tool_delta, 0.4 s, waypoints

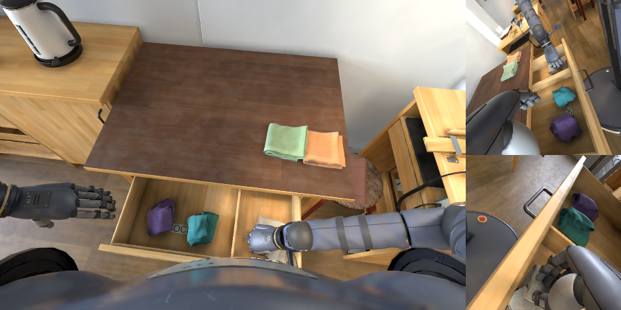R 99 798 80, 17 99 -3, -98 17 13, 14, tips 15 33 125, 21 61 126, 4 61 126, -12 62 121, -27 63 110. L -350 534 115, 0 100 0, -98 0 -18, 96, tips 15 22 118, 21 -115 119, 4 -115 120, -12 -116 116, -28 -113 96. Base. Head 0 62. Camera 1497, 0 88 47, 100 0 0

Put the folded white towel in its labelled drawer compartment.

R499487510500500500499t500500500i500500500m500500499r500500500l500500500 Lt500500500i500501500m500499500r500500500l500500500
